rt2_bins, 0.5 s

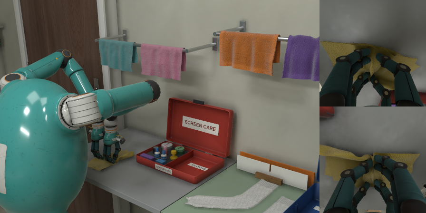R 370 32 18, 2 4 -100, -100 -9 -2, 0, tips 0 -6 146, 12 10 146, -12 9 147. L 368 109 19, 3 -4 -100, 100 7 3, 11, tips 0 16 146, 12 -13 146, -12 -12 146. Base. Camera -788 -1342 846, 70 64 -31, 67 -74 -4

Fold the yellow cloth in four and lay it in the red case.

0 128 128 128 128 128 128 255 128 128 128 128 128 128 128 128 128 129 129 131 128 128 128 204 128 130 128 128 127 128 128 123 128 128 128 128
